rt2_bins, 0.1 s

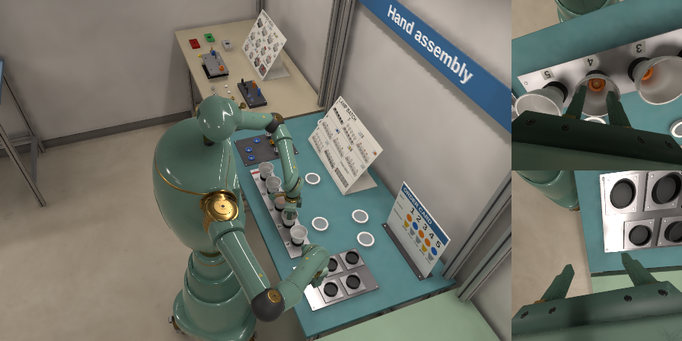R 330 -358 154, -1 0 -100, 96 30 -1, 85. L 355 28 79, 0 0 -100, 32 95 0, 36. Base. Camera -2 -1026 1547, 13 67 -73, 99 -17 2

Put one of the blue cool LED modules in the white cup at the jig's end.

0 128 128 128 128 128 128 58 127 131 137 128 128 128 179 128 128 128
